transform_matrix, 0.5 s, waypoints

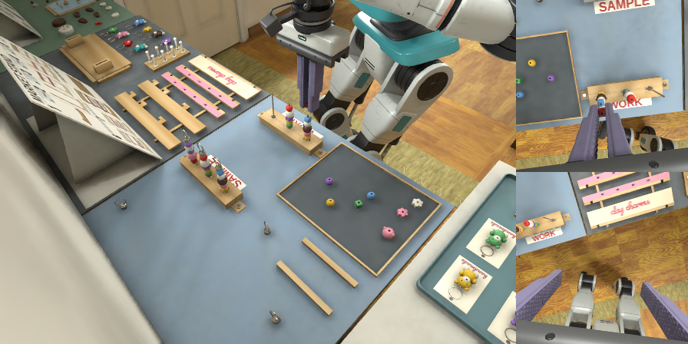R 367 69 262, 0 0 -100, 0 -100 0, 128. L 416 340 121, -1 0 -100, 42 -91 -1, 11. Base. Camera 649 843 565, -13 -63 -77, -95 30 -8
right matrix: 1.000 -0.001 0.002 0.367 -0.001 -1.000 -0.001 0.069 0.002 0.001 -1.000 0.262; gripper: 0.128
left matrix: 0.906 0.422 -0.006 0.416 0.422 -0.906 0.004 0.340 -0.003 -0.006 -1.000 0.121; gripper: 0.011
base: 0.000 0.000 0.000

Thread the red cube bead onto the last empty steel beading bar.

right matrix: 1.000 -0.001 0.001 0.367 -0.001 -1.000 0.000 0.068 0.001 0.000 -1.000 0.262
left matrix: 0.894 0.449 -0.003 0.467 0.449 -0.894 0.001 0.250 -0.002 -0.002 -1.000 0.123; gripper: 0.008
